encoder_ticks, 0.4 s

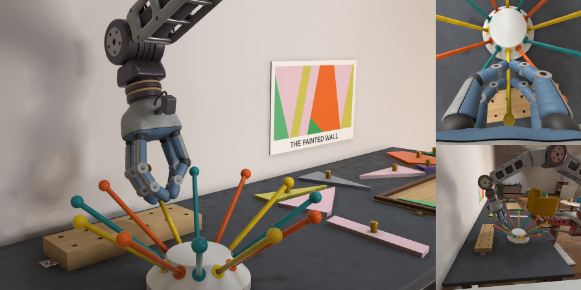R joints 88 63 55 4 83 -80, 318 -654 112, 6 36 -93, 99 -16 0, 0, tips 18 -5 146, 18 8 146, -18 10 147, -18 -10 147. Torso joints 429. Base. Camera 758 -49 326, -67 -72 -18, -74 68 0
3046,2762,2676,2097,2996,1141,0,18,-5,146,18,8,146,-18,10,147,-18,-10,147,429,0,0,2048

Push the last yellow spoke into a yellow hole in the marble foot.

3044,2753,2709,2097,2972,1141,0,18,-2,146,18,5,144,-18,4,145,-18,-4,145,429,0,0,2048
